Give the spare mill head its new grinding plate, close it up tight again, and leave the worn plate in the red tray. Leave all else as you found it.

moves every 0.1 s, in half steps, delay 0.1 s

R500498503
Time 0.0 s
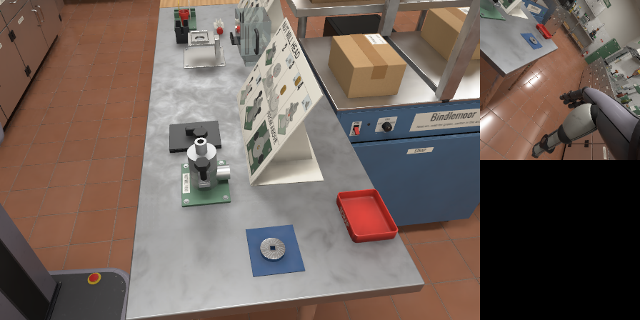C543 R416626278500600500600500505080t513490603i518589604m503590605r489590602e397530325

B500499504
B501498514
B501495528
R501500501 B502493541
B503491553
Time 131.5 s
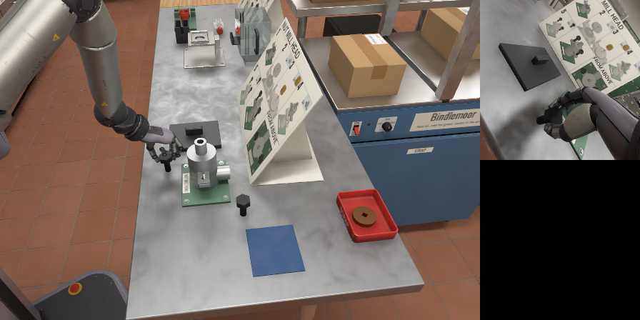C543 R446663422500600500594500534026t513521604i520560605m505560605r492534555e431549390

Rt505538481i497477492m499479491r500500498
Rt505536483i497478493r500500498
Rt504533485i497481494m499482493r500500498
Rt503529488i499484496m500486495r500500498
Rt502524491i499487496m501489496r500500498
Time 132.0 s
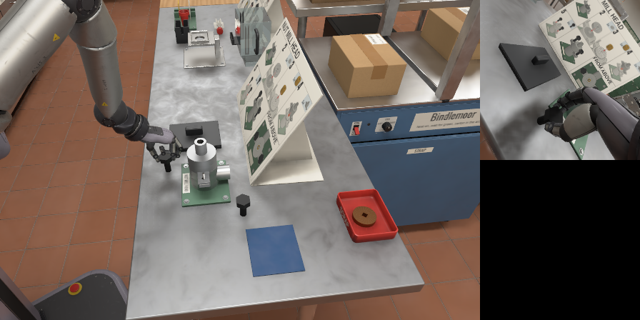C543 R446663422500600500594500534025t513521604i519559605m504558605r492534551e431549390

Rt502520493i499489497m501490497r500500498
R499486501t501516496i499491498m500492498r500500498
R500464500t501515496r500501498
R503436500
R511412500i499492498m500493498
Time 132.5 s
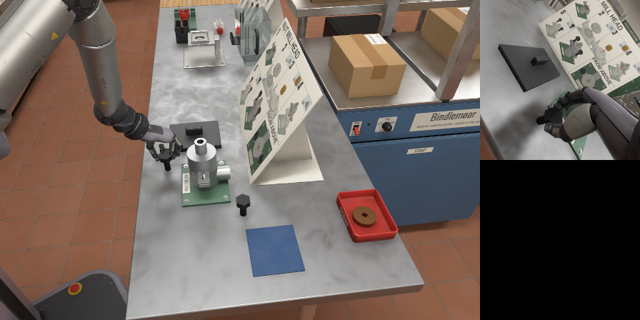C543 R446660423500600500594500534026t513520604i520559605m505559605r492535548e429545388

R527398503500496500500t502519495i499490498m500491497r500501499
R547396503500486500500t502523493i499488497m500489496
R566408504500478500500t502525491i499487496m499488495
R583428505500472500500
R587450507500472500500t502524492i498488497m499489496
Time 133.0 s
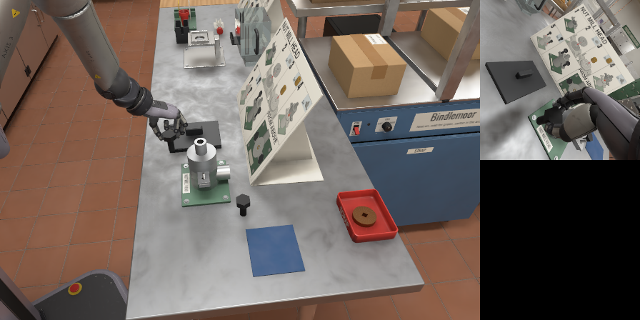C543 R452643423500600500592500540026t513520604i520559605m506558605r492536547e422533379

R585466506500474500500
R571482506500478500500
R552502504
R531514501t502522493i499489497
Rm500490497
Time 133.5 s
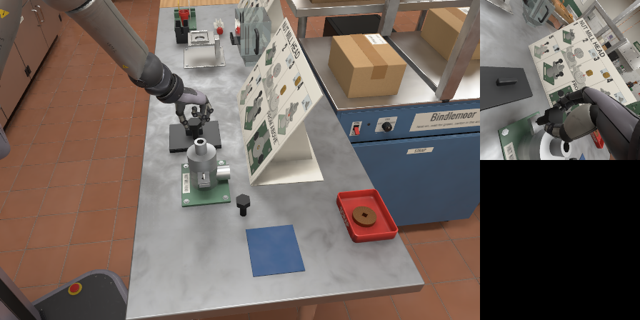C543 R468637424499600500584500554025t512520604i519559605m505558605r492536547e424532374

R504506502500498497500t502521494
hold
Rt502520494m500491497
R499500501500500500500
Ri499490498
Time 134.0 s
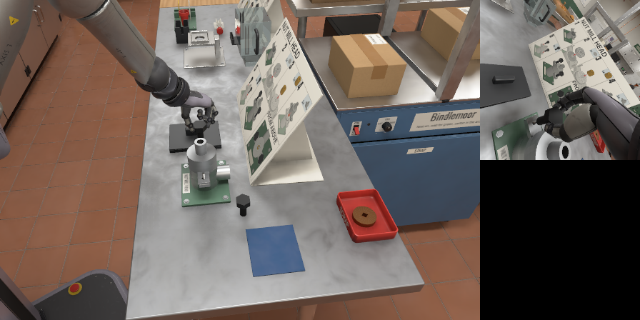C543 R470639424500600500583500556026t512520604i519559605m505558605r492536547e427534374

hold
hold
hold
R497500500
R497504500t502519494
R497510500
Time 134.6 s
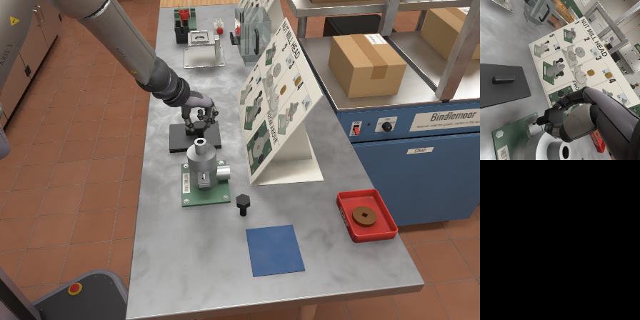C543 R470639424500600500583500556026t512520604i519559606m505559605r492536547e428535374

R499512501t502519495
R499514501
R499514501
R497514500
R497514500
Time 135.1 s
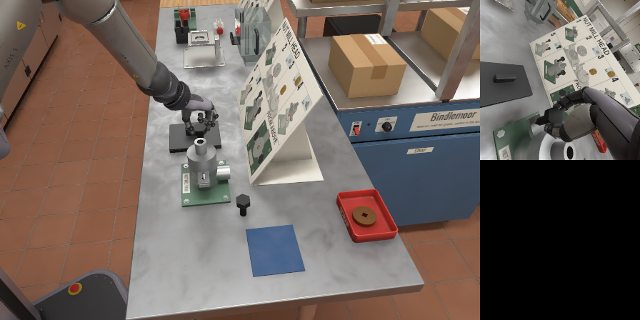C543 R470642424500600500583500556026t513520605i519559606m505558605r492536547e431537373

R497510500
hold
hold
R496500501500532500500e480498529
R496502501500562500500t501517495i500491497m500492497
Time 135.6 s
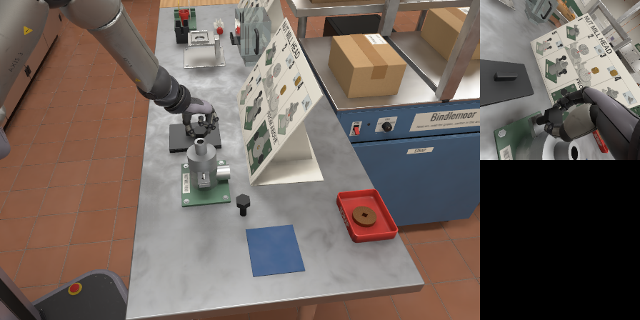C543 R470643424500600500583500556026t513520605i519559606m505559605r492536547e432538373

R496502501500588500500
R497502500500592500500t501513497i500493498m500494498
R497500500500576500500t501504499i499498500m500497499
R500500500500554500500t501499500i499501500m499500500
R504502499t502498500i499502500m499502500
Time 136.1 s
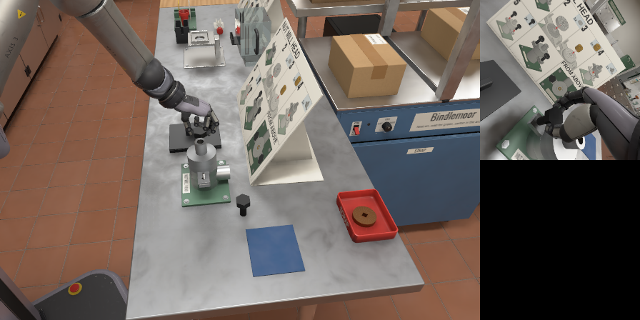C543 R470643424500600500600500509027t511520604i520559605m506559605r492536547e423538386

R513502499t501497500i499504500m500503500
R518500499t501497500i500505500m500504500
R525500501t501492500i500508500m500508500r500499504
R522500509t501494500m500506500r500498505
R518502519t502497500r500498506
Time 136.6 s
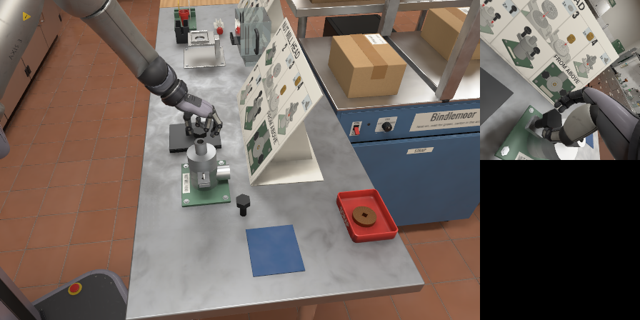C543 R472644424500600500600500497042t511510605i519565605m505565605r492536548e424540387

R517502522i501501500r500499505
R523502522t503505500
R529502514t503507500
R532504503t503510500r500500501
R533502489t501511500
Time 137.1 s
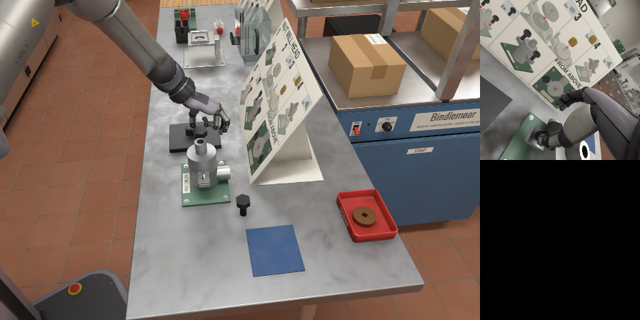C543 R476644427500600500600500497054t514502604i520568605m505568605r492534555e427542387

R529502479t498512500
R518500470499500499500t495511500
R509500462t492509500
R495500462t490504500
R482502465t489499500
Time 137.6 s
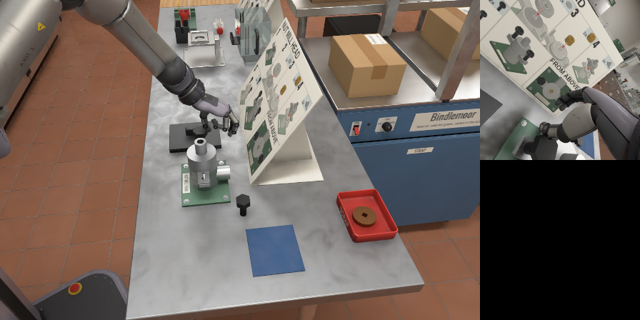C543 R481644425500600500600500496039t520517604i520568605m505568605r492534555e430543385

R471502475t490494500
R465500486t493491500e477486508
R462500500t497489500e475490512
R464498511t500489501e480494513
R471498521t503490501e485500514
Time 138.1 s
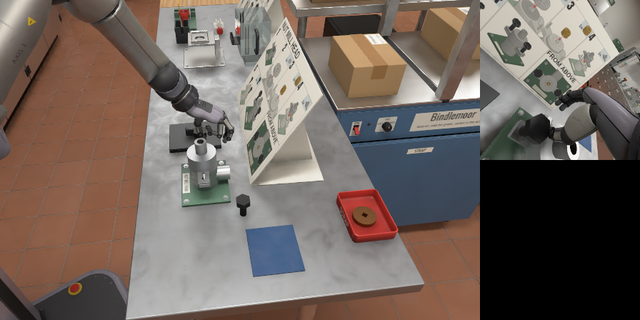C543 R477645420500600500600500496041t506515603i520568605m505568605r492534555e426540385

R478498529t505492501e492504512
R490500534t507494500e500508511
R500500535t508497500e507512510
R513500532t508500500e513514505
R522498524t507504501e515514502
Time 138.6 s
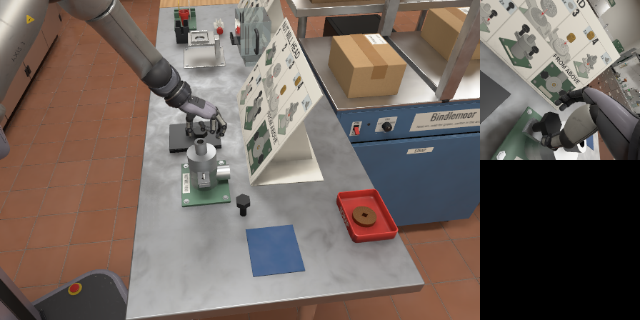C543 R474645424500600500600500496053t508503604i520568605m505568605r492534555e425541387

R529498514t506506501e519514497
R532498503t504508500e519510494
R532498490t501510500e516506491
R528498480t498511500e512502489
R518498470t495510500
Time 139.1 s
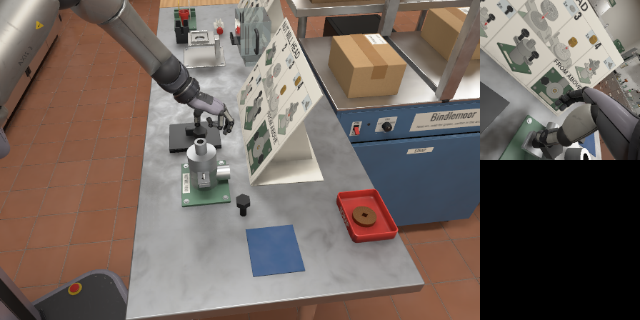C543 R479645427500600500600500496052t519504604i520568605m505568605r492534555e428543387

R509500465t494509500
R495500462t492504500
R482502465t490500500
R473502473t488495500
R464502484t490490500
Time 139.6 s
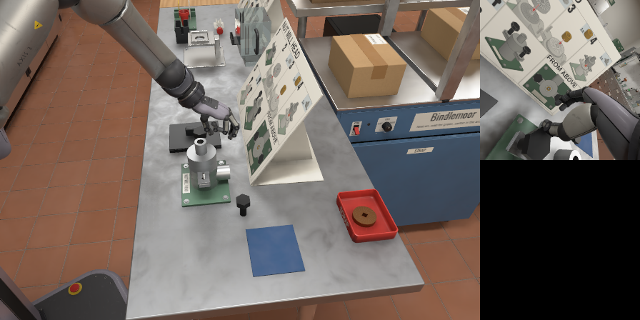C543 R481644422500600500600500495035t518521604i520568605m505568605r492534555e429542385

R462500500t493488500
R464500511t497488501
R472498523t501489501
R480498526t504492501
R489498524t506494500
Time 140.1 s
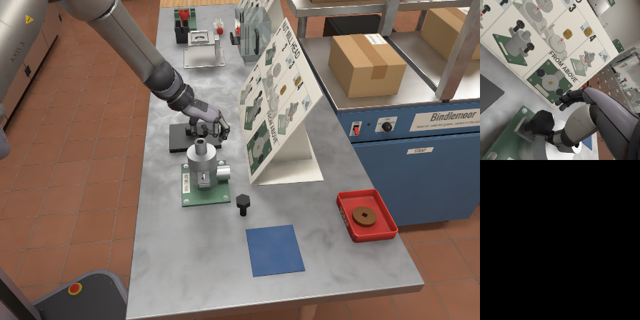C543 R475645421500600500600500496047t505509604i520568605m505568605r492534555e425540386

Rt507497500
Rt508500500
Rt508503501
Rt507505501
Rt506507501
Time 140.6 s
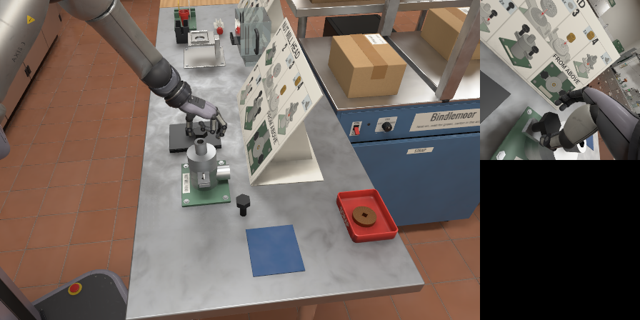C543 R474645424500600500600500496053t511503604i520568605m505568605r492534555e425541387

Rt505508500
Rt504509500
Rt503509500
Rt503510500
R505500509t503511500
